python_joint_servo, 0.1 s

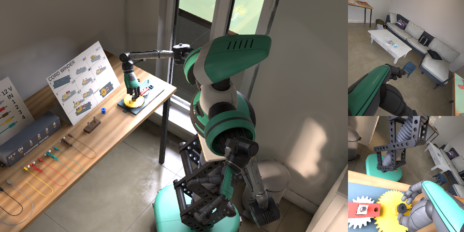R joints 8 63 -11 63 98 -96 -130, 309 -513 75, 3 1 -100, -29 96 0, 29, tips 15 25 124, 23 68 126, 6 68 125, -10 40 66, -22 39 59. L joints -27 54 102 144 66 -115 107, 222 502 569, 85 -1 -53, 8 -98 15, 96, tips 15 12 123, 21 -106 124, 4 -106 125, -13 -107 122, -28 -104 102. Torso joints 342. Base. Camera 496 1120 1613, -18 -67 -72, -98 18 8
right.servo_j([0.131, 1.106, -0.197, 1.104, 1.711, -1.675, -2.268])
right.gripper.move(0.029)
right.move_thumb(0.015, 0.025, 0.124)
right.move_index(0.023, 0.068, 0.126)
right.move_middle(0.006, 0.068, 0.125)
right.move_ring(-0.010, 0.040, 0.066)
right.move_little(-0.022, 0.039, 0.059)
left.servo_j([-0.469, 0.936, 1.785, 2.513, 1.154, -2.003, 1.875])
left.gripper.move(0.096)
left.move_thumb(0.015, 0.012, 0.123)
left.move_index(0.021, -0.106, 0.124)
left.move_middle(0.004, -0.106, 0.125)
left.move_ring(-0.013, -0.107, 0.122)
left.move_little(-0.028, -0.104, 0.102)
torso.move(0.342)
base.move(0.000, 0.000, 0.000)

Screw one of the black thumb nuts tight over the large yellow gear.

right.servo_j([0.305, 1.069, -0.349, 1.071, 1.545, -1.819, -2.527])
right.gripper.move(0.028)
right.move_middle(0.006, 0.068, 0.124)
right.move_ring(-0.010, 0.040, 0.065)
right.move_little(-0.022, 0.039, 0.060)
